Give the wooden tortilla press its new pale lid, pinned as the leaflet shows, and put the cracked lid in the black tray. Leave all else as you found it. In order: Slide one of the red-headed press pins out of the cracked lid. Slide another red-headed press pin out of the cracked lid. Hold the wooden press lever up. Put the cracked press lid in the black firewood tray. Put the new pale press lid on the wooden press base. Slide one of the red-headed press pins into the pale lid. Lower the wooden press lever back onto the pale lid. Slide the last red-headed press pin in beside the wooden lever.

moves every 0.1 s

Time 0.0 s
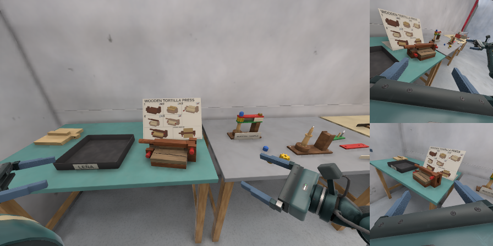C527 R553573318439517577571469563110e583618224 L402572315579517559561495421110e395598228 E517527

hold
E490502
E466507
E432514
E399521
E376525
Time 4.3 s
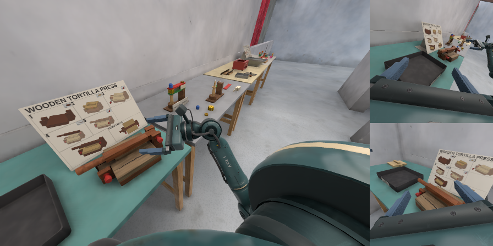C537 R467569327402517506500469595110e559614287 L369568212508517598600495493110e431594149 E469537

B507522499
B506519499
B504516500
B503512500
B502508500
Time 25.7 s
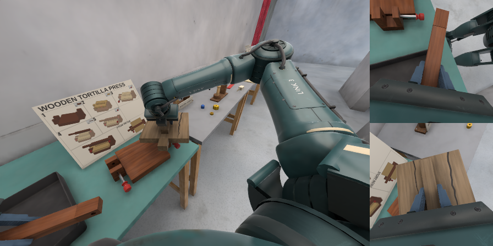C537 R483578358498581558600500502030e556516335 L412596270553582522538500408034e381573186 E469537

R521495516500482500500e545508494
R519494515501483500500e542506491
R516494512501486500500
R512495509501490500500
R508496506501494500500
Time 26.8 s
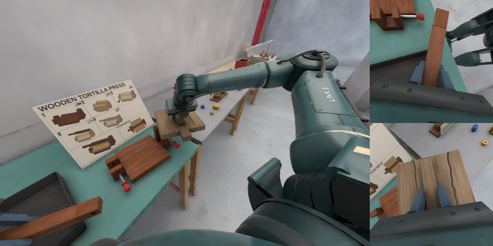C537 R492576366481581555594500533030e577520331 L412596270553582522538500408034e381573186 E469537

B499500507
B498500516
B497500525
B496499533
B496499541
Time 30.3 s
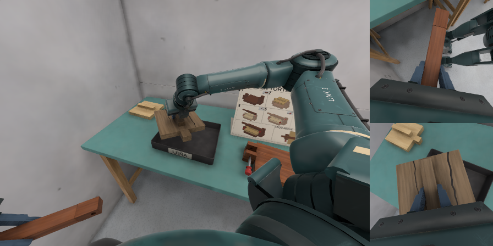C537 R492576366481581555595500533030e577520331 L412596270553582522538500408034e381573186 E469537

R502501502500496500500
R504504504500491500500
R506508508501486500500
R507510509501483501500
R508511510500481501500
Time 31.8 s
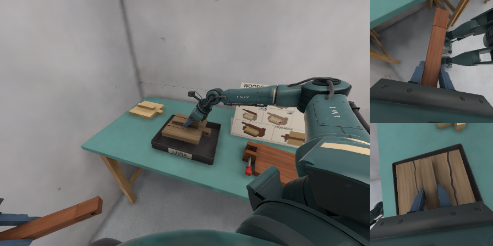C537 R503598381445581521535500594030e592535326 L412596270553582522538500408034e381573186 E469537

R502531501e494510505
R501528499e493506505
R501521499e496505503
R501512499e496505503
R501508499
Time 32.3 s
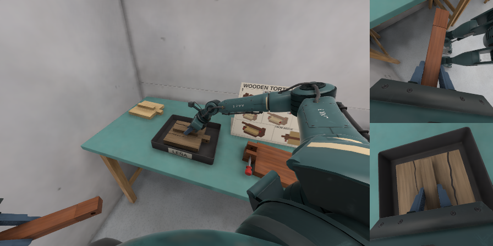C537 R503611381445581521535499594030e589538328 L412596270553582522538500408034e381573186 E469537

R500506499
R500505499
hold
R502502499
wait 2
R501498500500500500500
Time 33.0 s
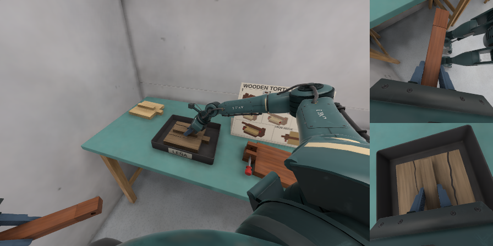C537 R503612381444580521535499594030e589539328 L412596270553582522538500408034e381573186 E469537

hold
R500498500
hold
R501498500
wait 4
R499500500500500500512
hold
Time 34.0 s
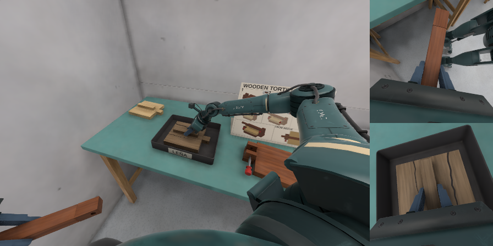C537 R503612381444580521535499594036e589539328 L412596270553582522538500408034e381573186 E469537

hold
R501501499
R504497498
R509491496499500499500
R512481498
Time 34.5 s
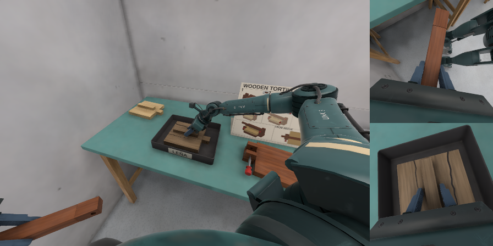C537 R504611380445581521534500594042e590539327 L412596270553582522538500408034e381573186 E469537

R511469503
R513466512500501500516
R519471524499505499500
R524482531499508499500
R527492532500510499500
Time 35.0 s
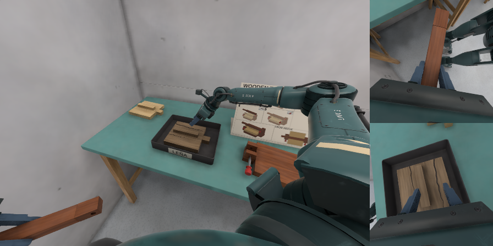C537 R513597388447581523540500592058e594536324 L412596270553582522538500408034e381573186 E469537

R525499528500509499500
R520501521500507499500
R511501513500504500500
hold
R501500502
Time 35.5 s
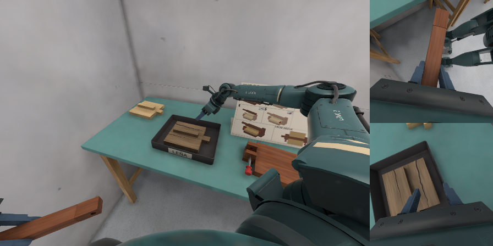C537 R522597398450582528550500587058e594537324 L412596270553582522538500408034e381573186 E469537

hold
hold
B503499504
B513497516
B527495532
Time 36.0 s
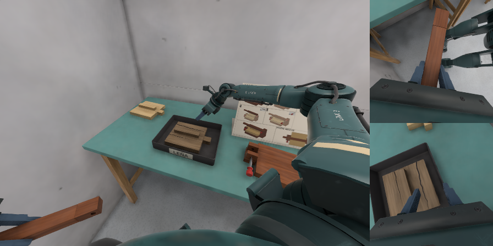C537 R522596398450582529550500587058e594537325 L412596270553582522538500408034e381573187 E468537

B541493548
B551492561
B557491569
B559491571
B557491568
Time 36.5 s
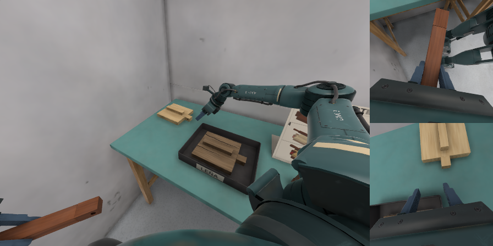C537 R522597398450582528549500587058e594537324 L412596270553582522538500408034e381573186 E469537

B551492562
B541493550
B528495535
B514497518
hold
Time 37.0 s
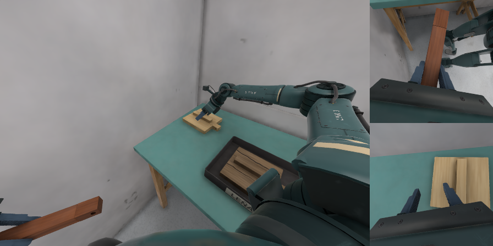C537 R522597398450582528550500587058e594537324 L412596270553582521538500408034e381573186 E469537

hold
hold
hold
hold
hold
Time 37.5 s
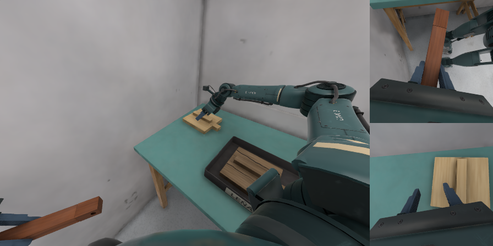C537 R522597398450582529550500587058e594537324 L412596270553582522538500408034e381573186 E469537

R508498504500503500500
R517496510500507500500
R527493515500511500500
R533492519500513500500
R535494522500515500500
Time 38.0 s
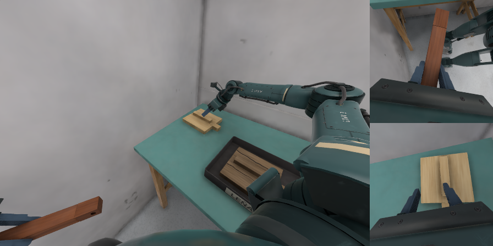C537 R534594405455582536563500578058e597537322 L412596270553582522538500408034e381573186 E469537

R532498524500514500500
R517510522500510499500
R501521519500505499500
R492523513
R493517509
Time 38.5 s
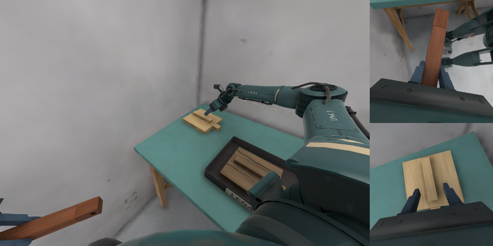C537 R538601414461582541572500569058e592538325 L412596270553582522538500408034e381573186 E469537

R496508504
hold
R500500500
R500500500
R499501501
R495507502
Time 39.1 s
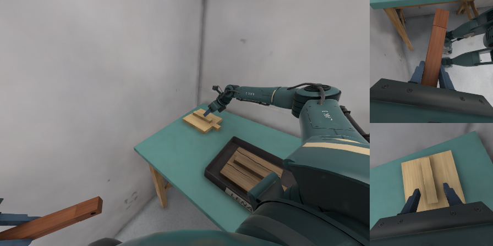C537 R537602415461582541572500569058e591539327 L412596270553582522538500408034e381573186 E469537

R491513504500500500482
R489517506
R489517507
R491515506e487502508
R493513506
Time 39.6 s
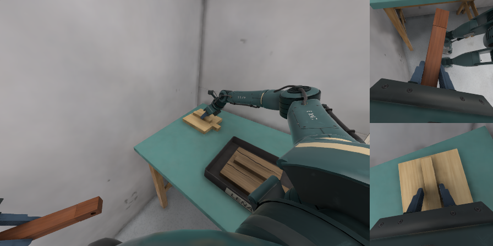C537 R532611418461582541572500569040e584542331 L412596270553582522538500408034e381573186 E469537

R495510506
R496509504
R497505502
hold
hold
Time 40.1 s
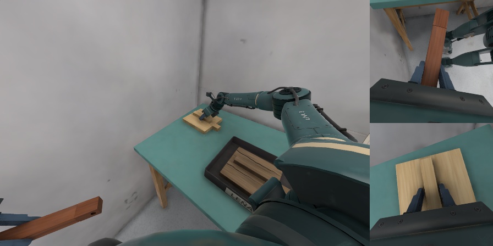C537 R530613420461582541572500569040e581543332 L412596270553582522538500408034e381573186 E469537

R501501500500500500479
hold
hold
hold
R499499500
R499492500
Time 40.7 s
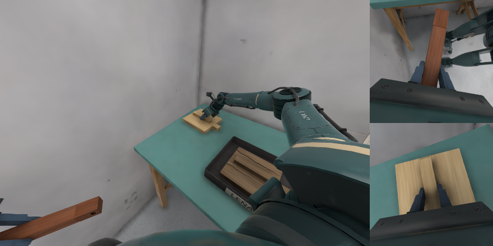C537 R530613420461582541572500569030e581543332 L412596270553582522538500408034e381573186 E469537

R498482498
R494470494
R489462489
R485459481
R481461475
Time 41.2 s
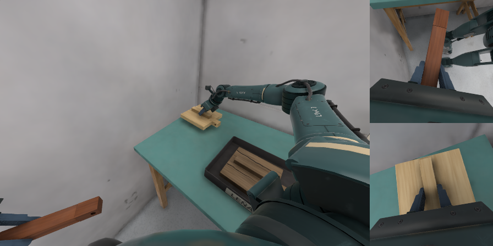C537 R527601415461583541572500569030e585537330 L412596270553582522538500408034e381573186 E469537

R474467467
R468474461
R466478457
R466479456501502501500e505489495
R472480454501507501500e503489496
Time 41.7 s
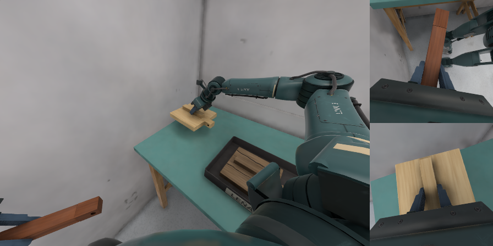C537 R511588395462582542573499568030e590530326 L412596270553582522538500408034e381573186 E469537

R478481453500512500500e501489497
R485483455500517500500e498490499
R489485458500519501500e495490501
R491485458500519501500
R492485458500519500500
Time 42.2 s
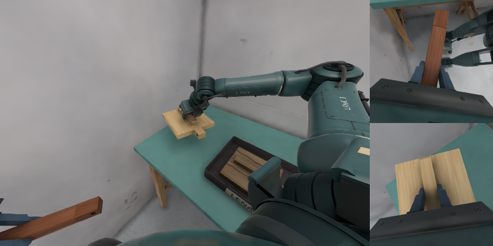C537 R503581372475582552590500544030e589525326 L412596270553582522538500408034e381573186 E469537

R493486460500519500500
R493487464501518500500
R494489471500514500500
R496492479500509500500
R499495489500505500500
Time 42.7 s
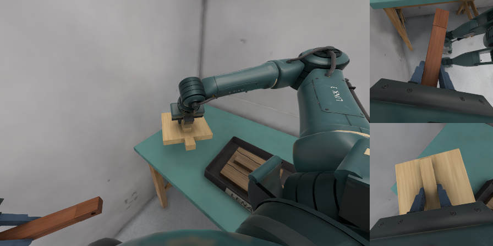C537 R500575356490582556599500517030e579518329 L412596270553582522538500408034e381573186 E469537

R500497496e497496500
Re499496499
hold
hold
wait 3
R500498498
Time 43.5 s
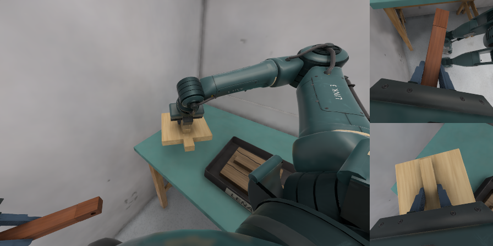C537 R500575355491582556599500515030e578517329 L412596270553582522538500408034e381573186 E469537

hold
hold
hold
B499500498
B499500494
B499500488
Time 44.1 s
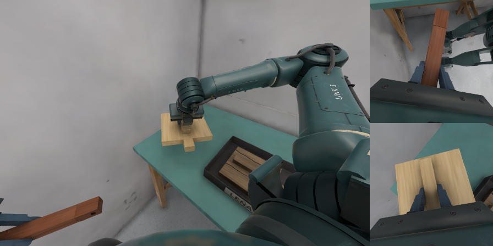C537 R500575355491582556599500515030e578517330 L412596270553582522538500408034e381573186 E469537

B499500480
B498500473
B497499467
B497499461
B496499454
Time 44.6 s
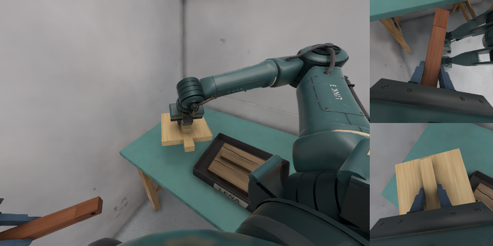C537 R500575355491582556599500515030e578517329 L412596270553582522538500407034e381573186 E469537

B496500449
R500497499 B495500443
B495499438
B495499433
B495499429
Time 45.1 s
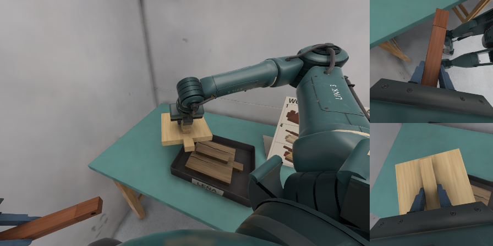C537 R500575355491582556599500515030e575517331 L412596270553582521538500407034e382573183 E469537

B494499425
B494499422
B493499419
B493499416
B493499414
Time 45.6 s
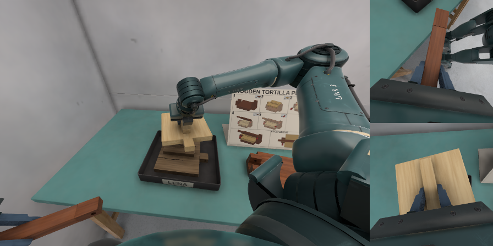C537 R500575355491582556599500515030e578517329 L412596270553582521538500407034e381573186 E469537

B493499413
B493499413
B493499412
B493500411
B493499412
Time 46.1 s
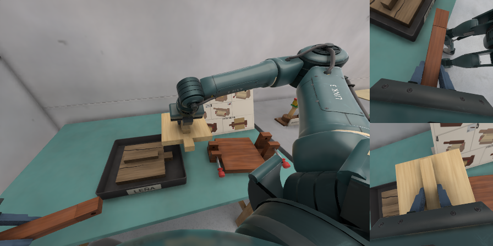C537 R500575355491582556599500515030e574517332 L412596270553582521538500407034e382573182 E469537

B493499414
B494499417
B494499419
B494499421
B494499424
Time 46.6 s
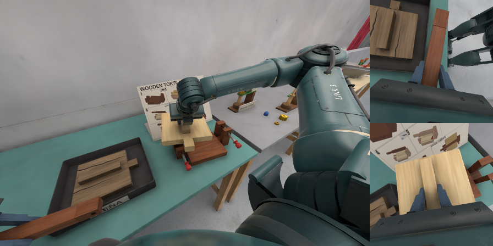C537 R500575355491582556599500515030e575517331 L412596270553582521538500407034e382573183 E469537

B494500428
B494499433
B495499437
B496499443
B496500447
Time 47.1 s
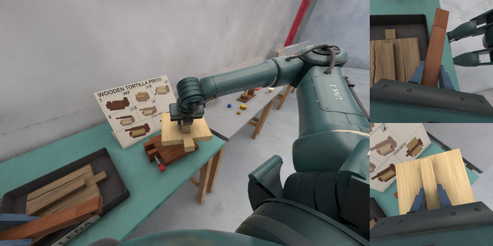C537 R500575355491582556599500515030e576517330 L412596270553582521538500407034e381573184 E468537

B496500454
B497499460
B498499466
B498499473
B498500479
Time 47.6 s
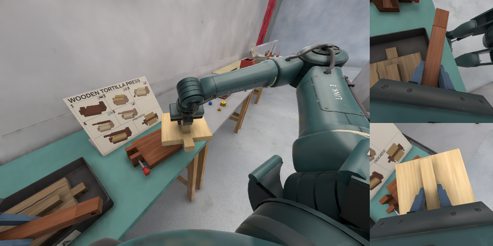C537 R500575355491582556599500515030e577517330 L412596270553582521538500407034e381573185 E469537

B499500486
hold
hold
hold
hold
hold
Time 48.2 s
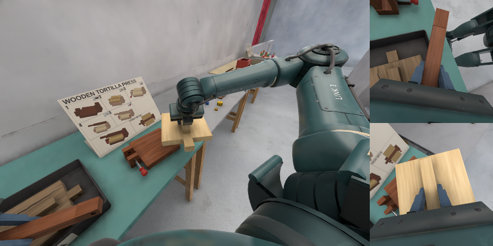C537 R500575355491582556599500515030e578517329 L412596270553582522538500408034e381573186 E469537

R495499499501504501500
R490500498501508502500
R484501498502513503500
R481501498502516504500
R478502497502517504500
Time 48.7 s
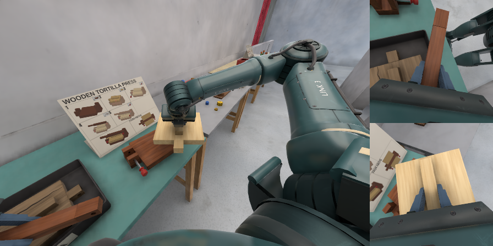C537 R494576354498581559600504498030e567515332 L412596270553582522538500408034e381573186 E469537

R478502496502517504500
R477503496502518504500
R478502497502518505500e459498502
R478503497502518505500e462500501
R478502497503517504500e461501499
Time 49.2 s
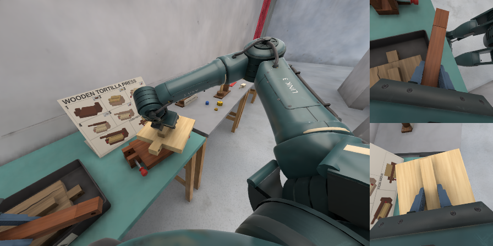C537 R482579353512580559593512465030e546514335 L412596270553582522538500408034e381573186 E469537

R477503496503517504500e462503498
R477502496503518505500e464505497
R478503496502518505500e465507496
R478503497502517504500e467508495
R476508502502515504500e467511494
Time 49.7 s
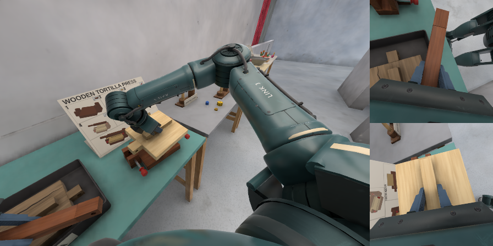C537 R471582351525580555576520438030e528518333 L412596270553582522538500408034e381573186 E469537

R476513509502513503500e469514494
R481519515501508502500e476516496
R486521517e484516498
R493521512e491514500
R497517506e494510500
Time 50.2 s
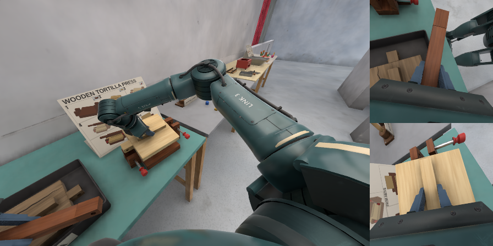C537 R462592358529580552566522428030e517526332 L412596270553582522538500408034e381573186 E469537

R500509501
hold
hold
hold
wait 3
R500497500501501500500
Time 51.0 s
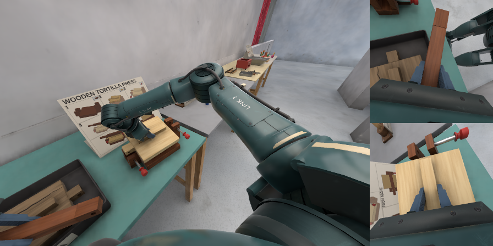C537 R462595358529580552566522429030e517527332 L412596270553582522538500408034e381573186 E469537

hold
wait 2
R500498500
R501500501
R502501502
R502501502
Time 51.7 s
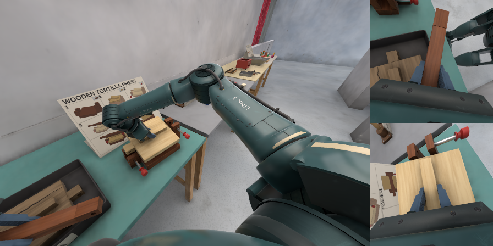C537 R462596359530580552566523428030e517528332 L412596270553582522538500408034e381573186 E469537

R502500502
R501501501
R500502500
R500503499
R500502499
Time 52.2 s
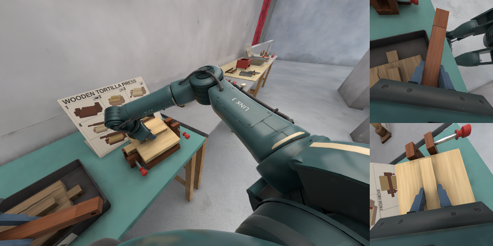C537 R462598360530580552566523428030e517529332 L412596270553582522538500408034e381573186 E469537

R500502499
R500501498
hold
R500499498499499498500
R500499500496499496500
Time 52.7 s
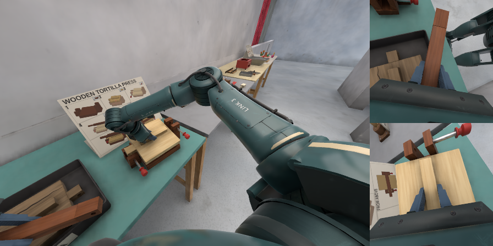C537 R462600360530580551567521428030e517530332 L412596270553582522538500408034e381573186 E469537

R499500501494500494500
R498500501493500493500
R498500501493500493500
R498500501493500493500
R498500501495500494500
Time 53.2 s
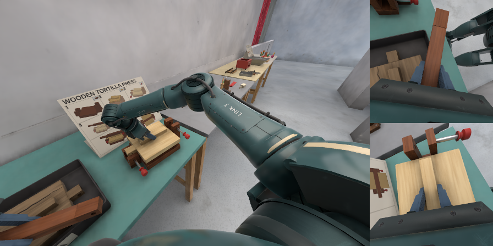C537 R462601360540582541568504427030e511533330 L412596270553582522538500408034e381573186 E469537

R498501500
R499502500
R500502500
R500502500
R499502500
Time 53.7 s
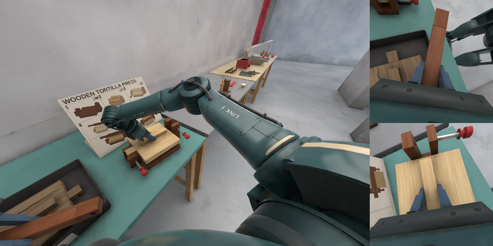C537 R461603361542582539568501427030e509535329 L412596270553582522538500408034e381573186 E469537

R499503499
R500502499
R500502499
R500502500
R500502500
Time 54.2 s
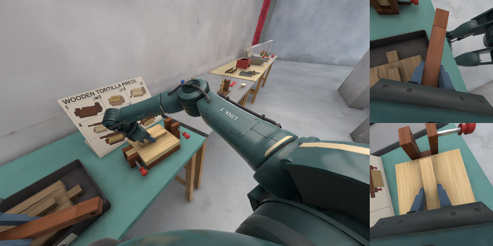C537 R461606361542582539568501427030e509537329 L412596270553582522538500408034e381573186 E469537

R500501500
R500500499
R500501499
hold
R500498499
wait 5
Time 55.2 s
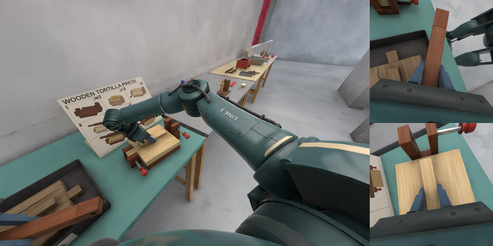C537 R461606361541582539568501427030e509537329 L412596270553582522538500408034e381573186 E469537

R500498500500500499500
hold
hold
R501500500500500499512
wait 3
R499499499
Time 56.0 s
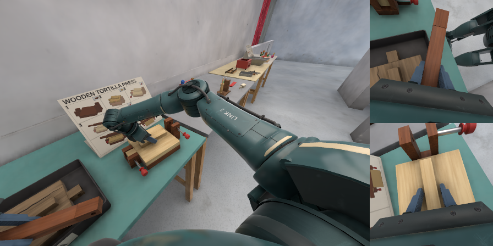C537 R461606361542582539568501427042e509537329 L412596270553582522538500408034e381573186 E469537

R495491495
R491481491
R486472487
R484468484500499500494
R488473481500493500500
